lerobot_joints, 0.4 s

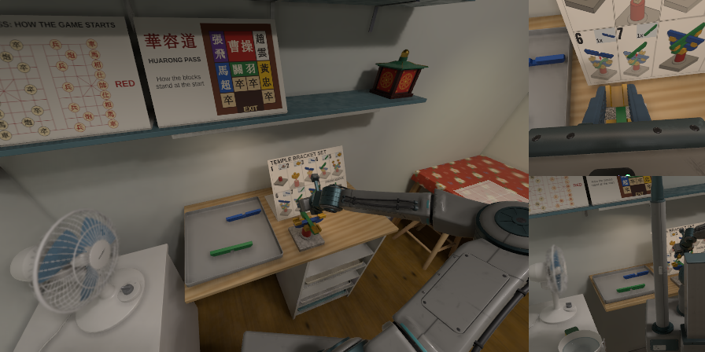R joints 63 60 80 125 -108 36 -121, 599 24 157, 62 25 -75, 37 -93 0, 27. Torso joints 550. Base. Camera 10 155 745, 80 5 -60, 6 -100 0
{"j1.pos": 62.6, "j2.pos": 59.9, "j3.pos": 80.1, "j4.pos": 124.9, "j5.pos": -107.8, "j6.pos": 35.6, "j7.pos": -120.9, "grip.pos": 25, "t1.pos": 549.8, "forward.pos": 0.0, "left.pos": 0.0, "turn_left.pos": 0.0}

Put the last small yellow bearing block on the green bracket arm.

{"j1.pos": 62.5, "j2.pos": 60.6, "j3.pos": 79.2, "j4.pos": 124.9, "j5.pos": -109.4, "j6.pos": 35.5, "j7.pos": -120.3, "grip.pos": 16, "t1.pos": 549.9, "forward.pos": 0.1, "left.pos": 0.0, "turn_left.pos": 0.0}
